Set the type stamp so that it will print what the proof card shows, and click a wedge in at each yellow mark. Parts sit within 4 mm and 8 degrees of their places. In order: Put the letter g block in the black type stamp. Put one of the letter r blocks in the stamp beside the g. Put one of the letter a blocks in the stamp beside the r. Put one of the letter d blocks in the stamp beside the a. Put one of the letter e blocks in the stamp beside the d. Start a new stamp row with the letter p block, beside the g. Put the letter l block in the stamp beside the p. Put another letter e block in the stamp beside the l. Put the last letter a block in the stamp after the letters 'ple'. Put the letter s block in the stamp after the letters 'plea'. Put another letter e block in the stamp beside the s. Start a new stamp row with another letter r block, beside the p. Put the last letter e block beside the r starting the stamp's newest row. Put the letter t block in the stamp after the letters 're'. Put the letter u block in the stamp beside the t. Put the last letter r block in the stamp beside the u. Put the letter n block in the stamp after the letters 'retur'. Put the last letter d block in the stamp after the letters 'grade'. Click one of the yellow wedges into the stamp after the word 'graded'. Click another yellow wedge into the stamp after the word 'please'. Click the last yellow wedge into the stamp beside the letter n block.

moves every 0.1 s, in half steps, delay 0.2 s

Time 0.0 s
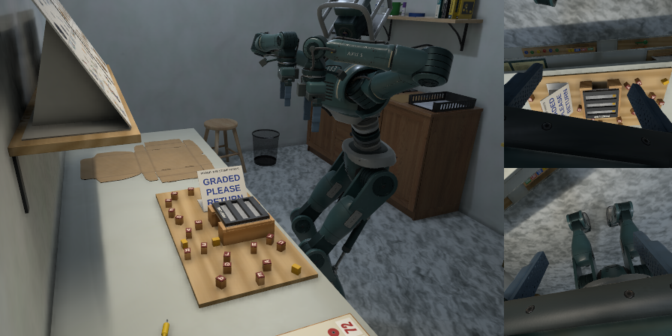C522 R532580625499600500493500600110e513536696 L545578538501600500507500400110e615531513

hold
B503502500
B509508500
B518515500
B526522500
B533528500
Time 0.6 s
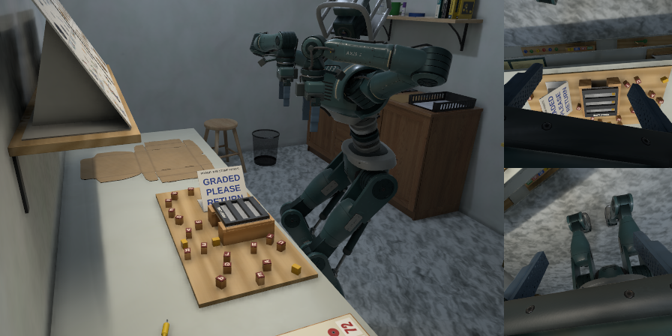C522 R530580623499600500493500600110e511536694 L543578536500600500507500400110e614531512

B537531500
B538532501
B536531501
B533528500
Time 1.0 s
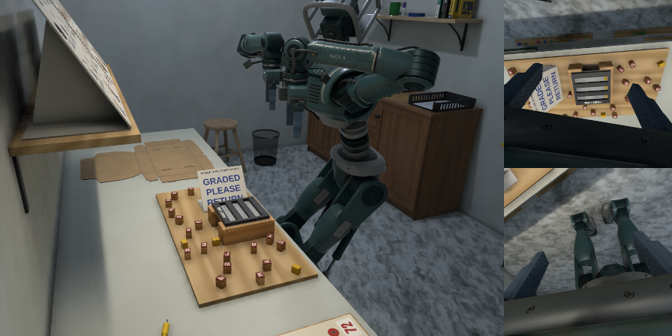C522 R515580609499600500493500600110e498536682 L529578523501600500507500400110e601531500

B527523500
B520517500
B512510500
hold
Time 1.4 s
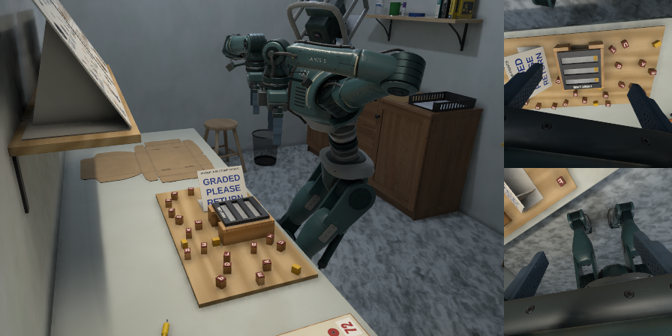C522 R502580596499600500493499600110e484536668 L516578510501600501507500400110e587531486

hold
hold
hold
hold
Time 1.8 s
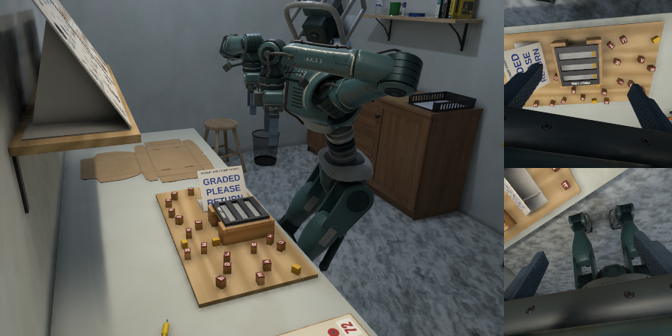C522 R501580595499600500493500600110e481536665 L514578508501600500507500400110e584531483

hold
hold
hold
L498500496500502500500
L495500490501506501500
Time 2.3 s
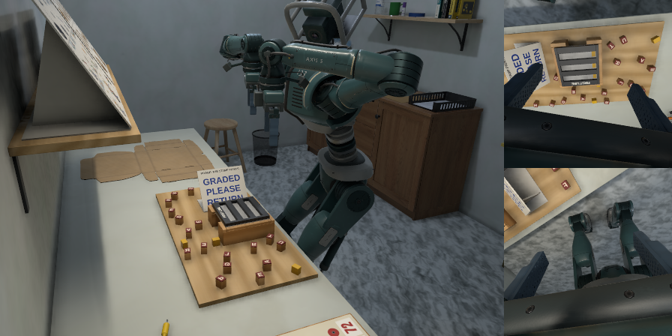C522 R501580594499600500493500600110e482536666 L514578508501600500507500400110e584531483

L489502482504510504500
L486504474504516507500
L482506467504520507500e501526490
L480508460504524507500e499536486
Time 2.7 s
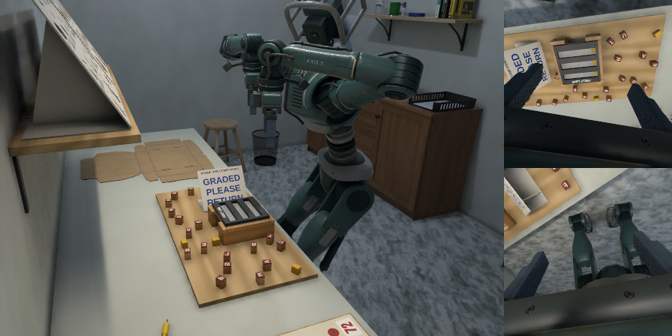C522 R501580594499600500493500600110e481536666 L513578505499600503501503400110e585532483

L477512454505530510500e497540486
L476516450503534511500e495540487
L474520446502536510500e491542486
L472526442500540508500e485544486
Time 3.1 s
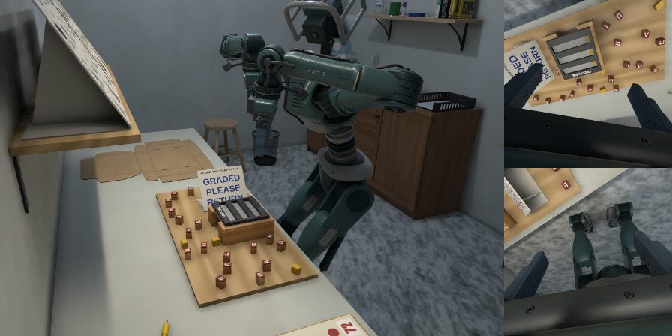C522 R501580594499600500493500600110e481536666 L508580496493599507480506402110e585539480

L471532440500546508500e480544487
L472536442497548509500e476542488
L471538446495550506500e474534490
L471540449493552504500e468532490
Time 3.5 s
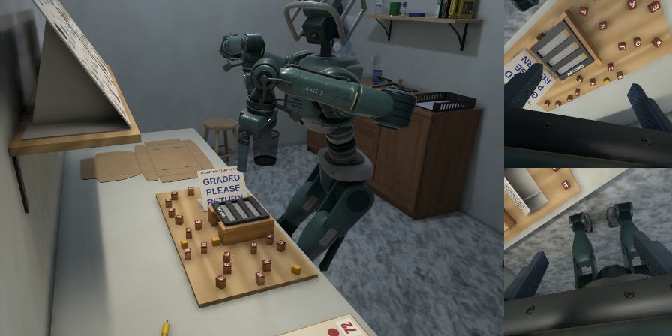C522 R501580594499600500493500600110e482536666 L502586483489599512450505414110e582549477

L471540449492552503500e463530490
L473538453490552502500e466524493
L474534457489550500500e466516493
L477530460490548499500e466512496
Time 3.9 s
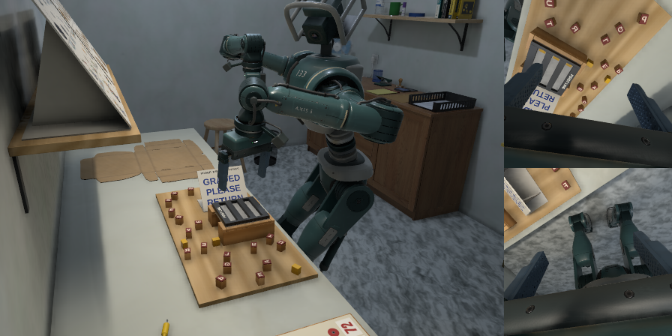C522 R501580594499600500493500600110e482536666 L495595472491599511421499439110e575556475

L480524463489544498500e466508498
L482520467489540498500
L485514469490536496500
L489510474491530495500
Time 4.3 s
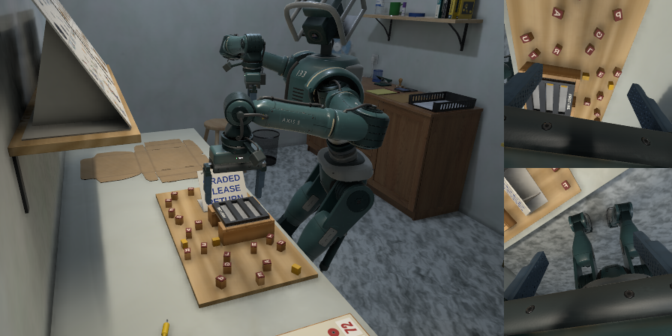C522 R501580594499600500493500600110e482536666 L490601463495600506404497471110e567559474

L492506479493524496500e482498499
L494504483494518497500e486498501
L495502490496512499500e489500500
L498502496e494502500
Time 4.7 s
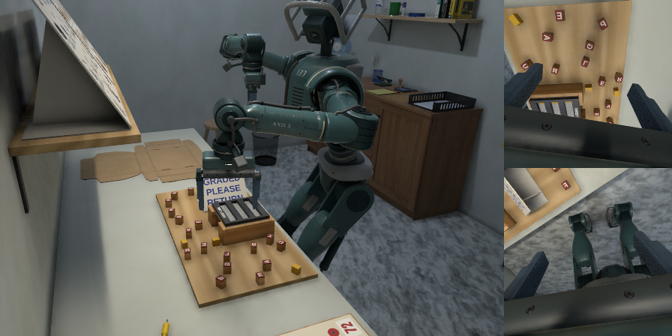C522 R501580594499600500493500600110e481536666 L488603458499600501400499493110e561560474

Le497498500
L500500500500500500500
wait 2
R501500517 L500510500500500500460
R504500539 L500524500500500500460
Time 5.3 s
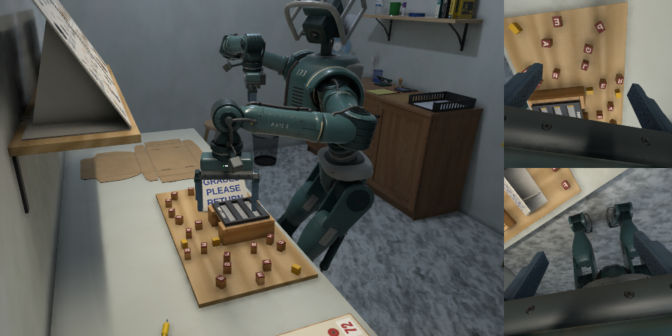C522 R501580594499600500493500600110e481536666 L488604457500600500400500497110e560560474

R505500571 L500534500500500500460
R506500593 L500542503500500500460
R506500588 L500550503500502500460
R505500565 L500554500500502500460
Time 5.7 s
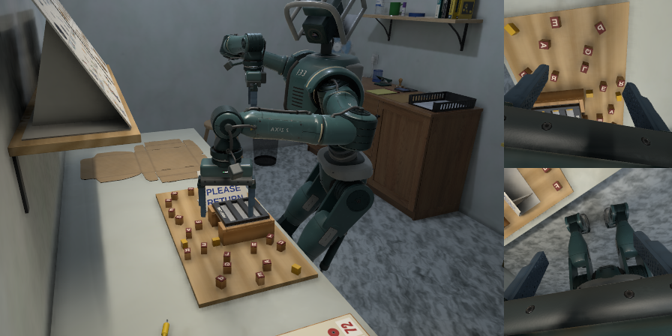C522 R501580603499600500493500600110e482537674 L488608457500600500400500497091e560561474

R503500535 L501556499500500500460
R499500513 L500558500500500500468
L499558501
R500500500 L499554501
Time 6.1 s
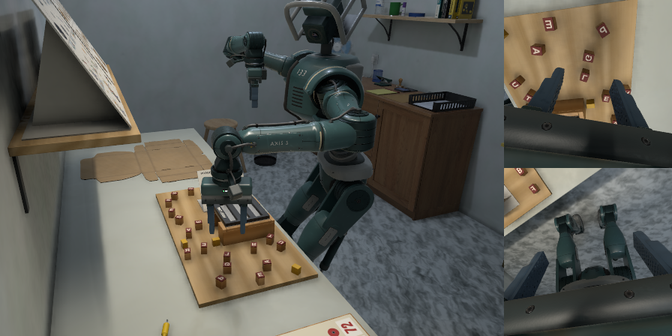C522 R502580618499600500493500600110e484540689 L488620457500600501400500497055e561561474

L499550501
L499544501
L500536500500502500500
L500528500
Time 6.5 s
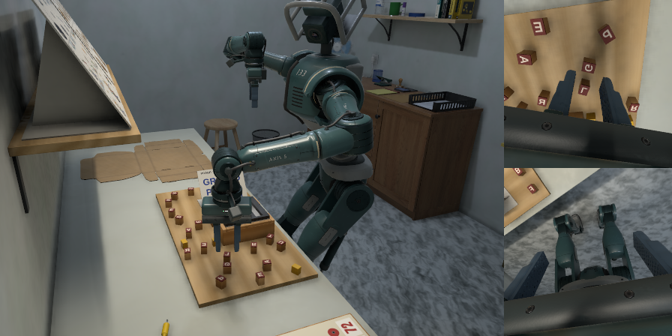C522 R502580618499600500493500600110e484540689 L488632458500600501400500498032e559563474

L500516500
hold
hold
L500518500499498501500
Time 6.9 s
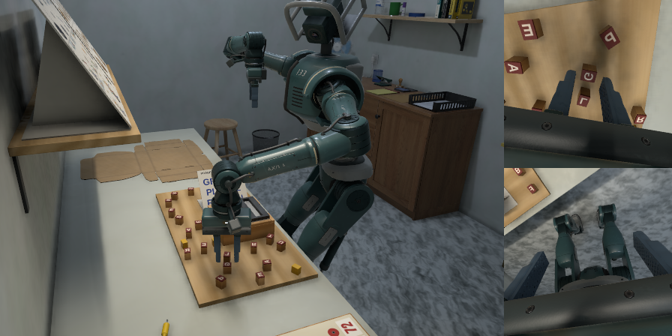C522 R502580618499600500493500600110e484540689 L488639458500600501400500498032e558565475

L500536500
L500530500
L497512500500500500479
L500502500
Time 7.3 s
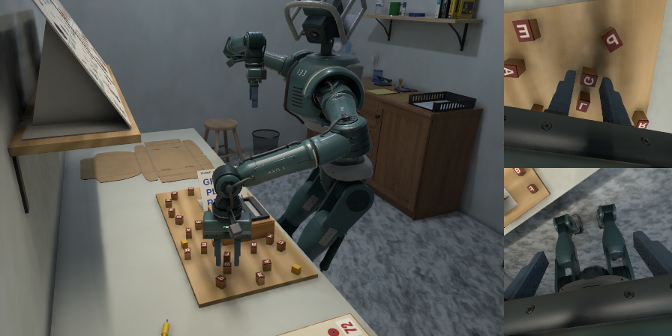C522 R502580618499600500493500600110e484540689 L488643458500600500400500497032e558565475

hold
hold
hold
hold
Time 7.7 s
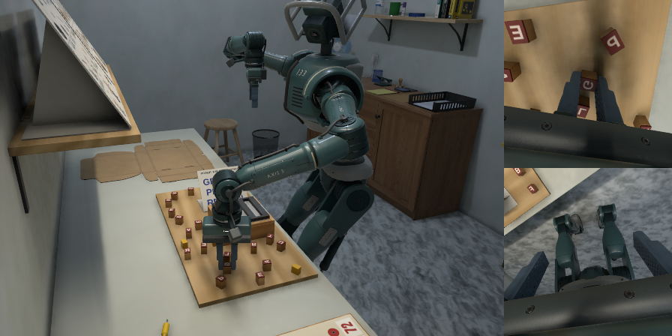C522 R502580618499600500493500600110e484540689 L487644458500600500400500497019e557566475

L500498500
L500482503500498500500
L499464510
L497450530500496500500
L493442551500492500500
L493444572500486497500
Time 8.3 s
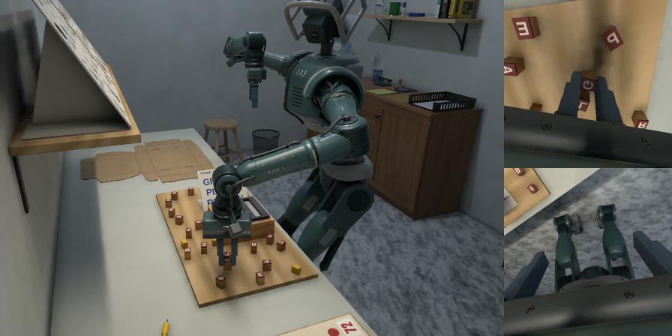C522 R502580618499600500493500600110e484540689 L488640458500600500400500497019e558565475

L491448592501484499500
L489458599500484500500
L490464602500482500500
L490474602501482499500
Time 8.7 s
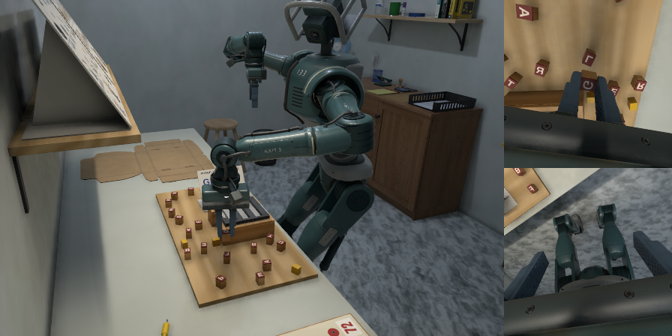C522 R502580618499600500493500600110e484540689 L486628474500600500401500488019e560563474

L490482602503484500500
L489492599503484500500e461508504
L489502597500484500500
L492510582500486500500
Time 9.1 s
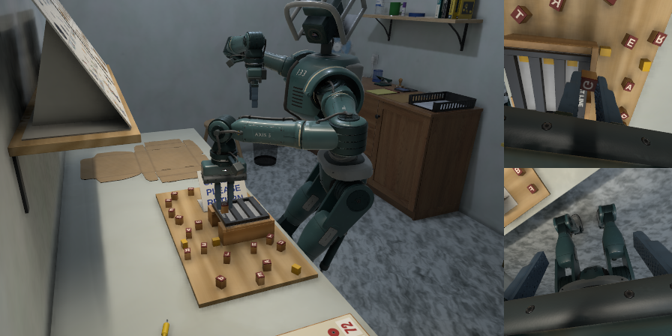C522 R502580618499600500493500600110e484540689 L484622497500600500403500475019e556564475

L494520562501488499500
L497526535
L498528514501498501500
L500518503
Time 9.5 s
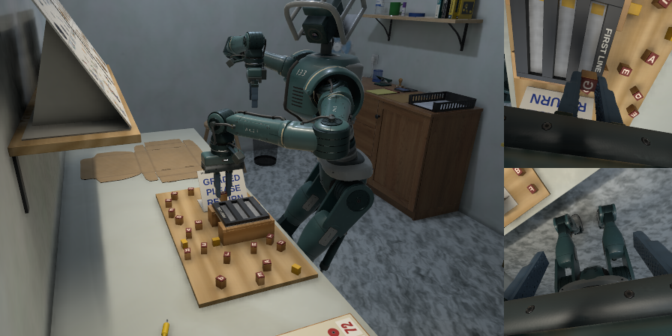C522 R502580618499600500493500600110e484539689 L482624515501600500407501465019e546567477

L500506500
hold
hold
L499502501499500499500
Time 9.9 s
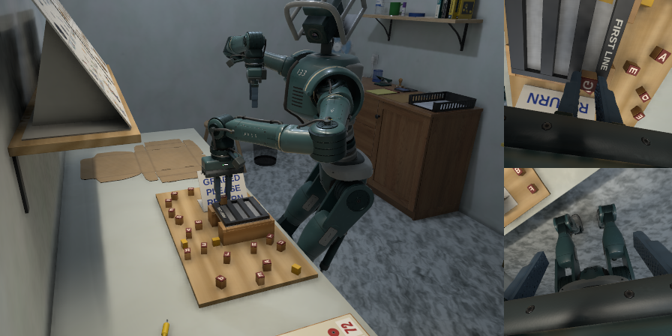C522 R502580618499600500493500600110e484539689 L482628516500600500407500464019e546568477

L497504506
L497508506
L500510503
L500512503
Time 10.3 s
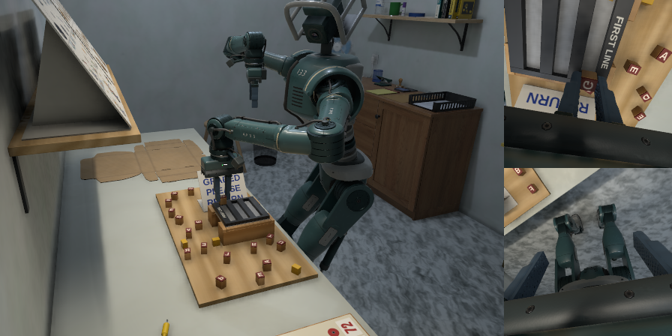C522 R502580618499600500493500600110e484540689 L481628517501600500407501464019e545569477

L500512503
L500510503
L499506501
L499504501
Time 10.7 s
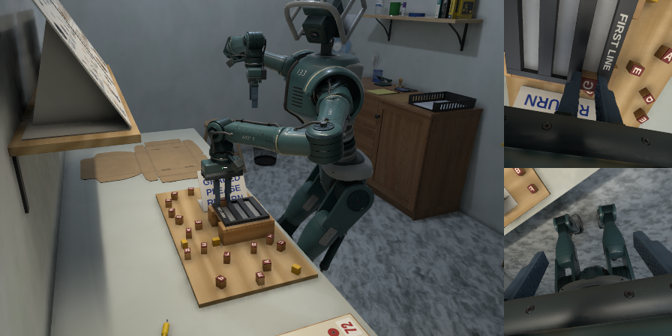C522 R502580618499600500493500600110e484540689 L481631518501600500407501464019e544570477

hold
hold
L500500500
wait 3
L500500500500500500510
L500500500500500500508
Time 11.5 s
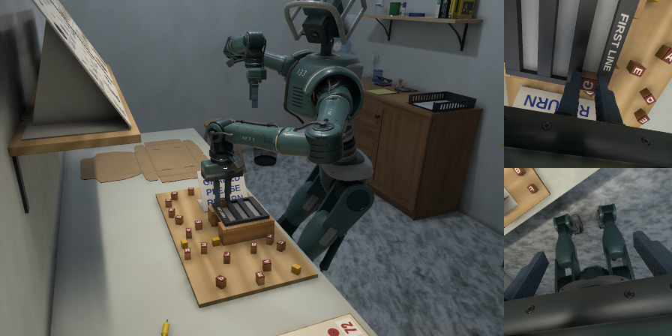C522 R502580618499600500493500600110e484540689 L481631518501600500407501464019e544570477

hold
hold
L500494500
L499474501
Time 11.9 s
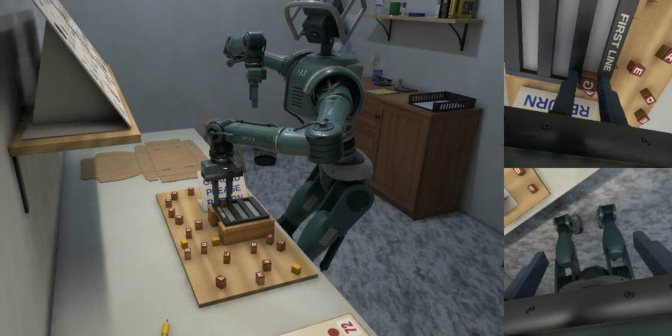C522 R502580618499600500493500600110e484540689 L481631518501600500407501464027e544570477

L501458499500496500500
L508456488500488500500
L517460472500476500505
L531470452500460500500
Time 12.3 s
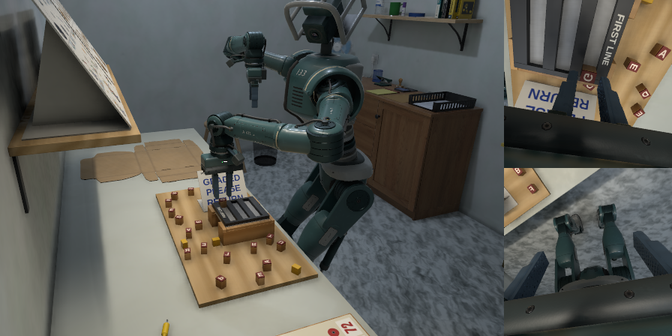C522 R502580618499600500493500600110e484539689 L482625517501600500408500462027e544569477

L541484435500444500500
L547500423500434500500
L549516418500430500500
L552532415500428500500
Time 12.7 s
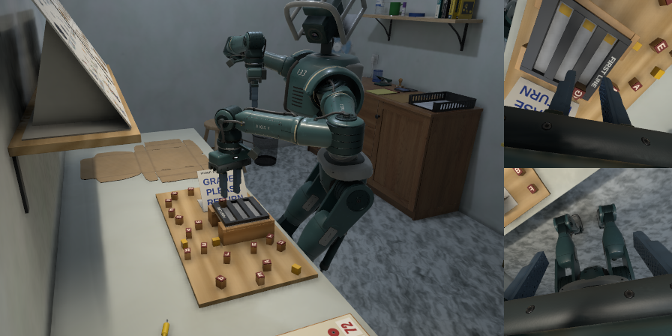C522 R502580618499600500493500600110e484540689 L489619506501600500426500432032e555564475

L551548419500430500500
L547562426500436500500
L539564438500448500500
L527556457500464500500
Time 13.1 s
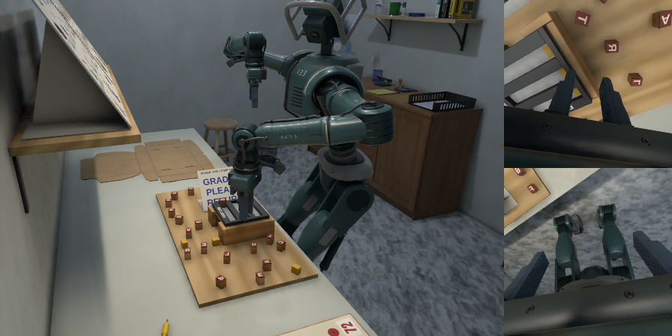C522 R502580618499600500493500600110e484540689 L500628488501600500472500404032e571557475

L515538475499478501500
L507518490
hold
hold
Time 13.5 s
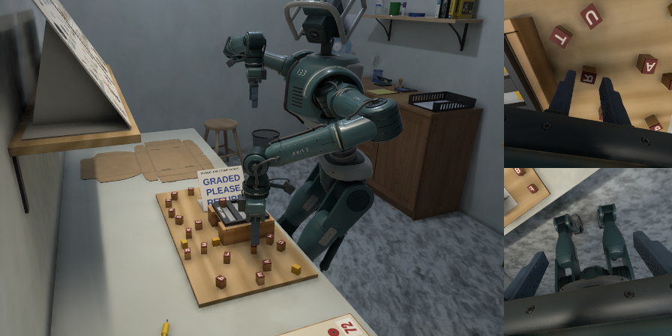C522 R502580618499600500493500600110e484540689 L505638480500600500497500400032e574555475

L499518501
L497536500
L497530500501500499500
L500512500501500499480
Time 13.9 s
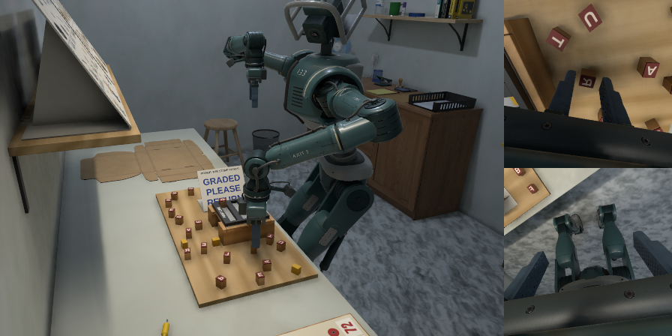C522 R502580618499600500493500600110e484539689 L505641480500600500496500400032e574555475

hold
hold
hold
L499496501
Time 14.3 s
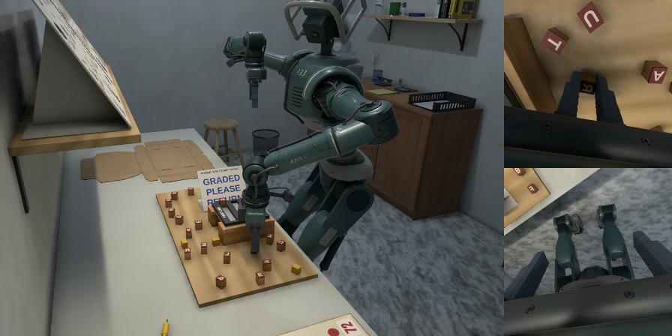C522 R502580618499600500493500600110e484539689 L505644480501600501496501400020e572556475

L497482503500502500500
L496464507500508500490
L488442519500520500500
L477426533500536500500
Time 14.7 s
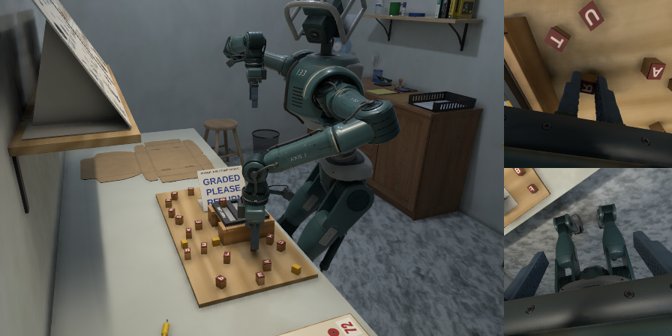C522 R502580618499600500493500600110e484539689 L505641480501600500495501400019e573556475

L466424551500552500500
L457430564500564500500
L454450570500570500500
L454470570501570499500
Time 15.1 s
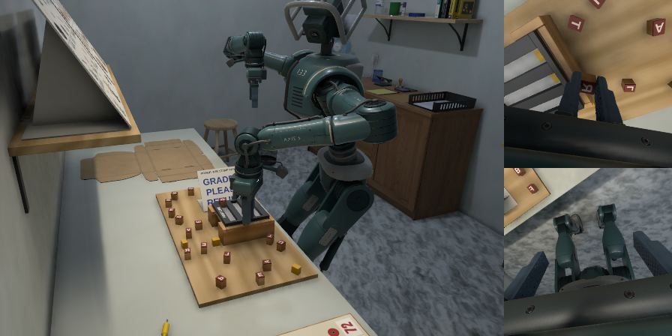C522 R502580618499600500493500600110e484539689 L499626489500600500464500407019e572556475

L454490570501570499500
L456506568500568500500e432526502
L462520555500558500500
L472526542501544501500
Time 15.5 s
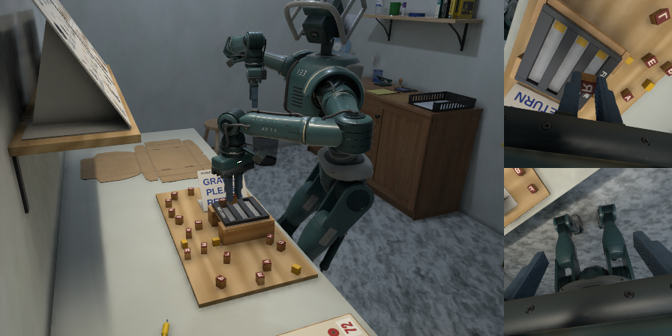C522 R502580618499600500493500600110e484539689 L489620504501600500421501439019e559563474

L485530525501524501500
L493526510500510500500
L497516503
hold
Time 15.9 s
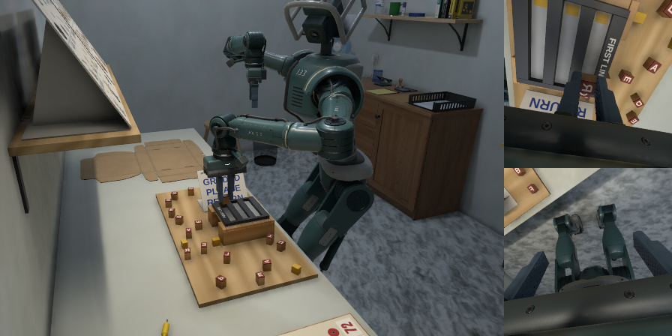C522 R502580618499600500493500600110e484539689 L484626512501600500407501463019e550567476

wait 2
L500502503
L499506504
L499510504
L499510501
